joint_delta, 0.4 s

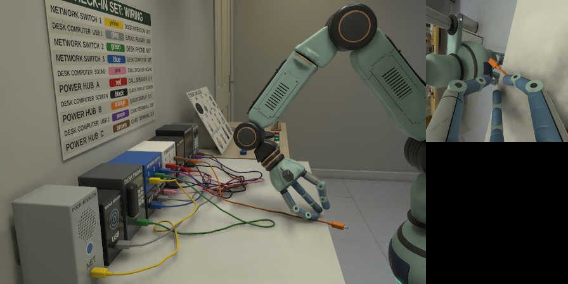R joints -3 19 113 13 81 18, 249 70 25, -70 19 -69, 63 -29 -72, 25, tips 0 -20 146, 18 10 147, -18 10 147. Torso joints 115. Base. Camera 354 903 381, 18 -96 -22, -98 -19 -1

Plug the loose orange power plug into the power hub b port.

R501508497500495498501t500500500i500501500m500500500 B500500500
